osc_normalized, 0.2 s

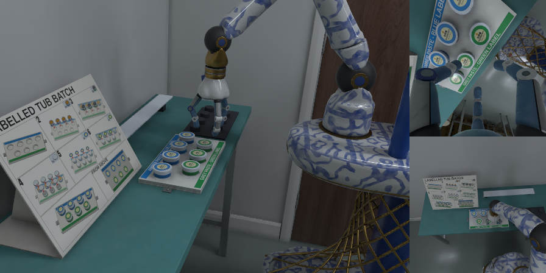R 464 127 122, 1 0 -100, -100 6 -1, 67, tips 0 -42 147, 36 21 147, -36 21 147. Base. Camera 308 1246 578, 14 -91 -40, -98 -18 6

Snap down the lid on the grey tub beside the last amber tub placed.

[-0.060, -0.165, 0.050, 0.000, 0.000, 0.000, 0.06, 0.000, 0.000, 0.000, 0.000, 0.000, 0.000, 0.000, 0.000, 0.000, 0.000, 0.000, 0.000]
